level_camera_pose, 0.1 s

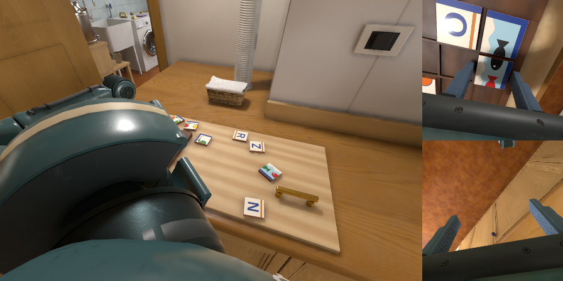R 371 146 -200, 0 100 0, -50 0 86, 110. L -232 421 442, 1 100 0, -36 0 -93, 59. Base. Head 60 41. Camera 1369, 0 66 75, 100 0 0
R593536200500600500450500586110 L442605361501600500464500407059 B500500500 E500500

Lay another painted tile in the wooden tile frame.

L442604361 E499500
